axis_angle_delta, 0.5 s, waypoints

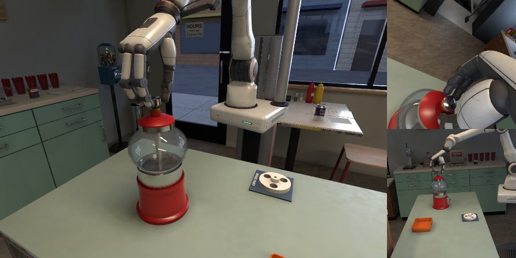R 698 105 330, -1 1 -100, 100 3 -1, 38, tips 21 36 177, 34 96 178, 9 96 178, -14 57 94, -30 56 85. Base. Camera 1019 505 450, -70 -61 -38, -65 76 -1

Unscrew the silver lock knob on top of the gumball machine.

position: 0.1 0.1 0.0; rotation: -0.02 0.00 -1.00 33.8; gripper: 3.9; middle: 0.0 -0.1 0.0; ring: 0.0 0.0 -0.2; little: 0.0 0.0 0.0
base: 0.0 0.0 0.0
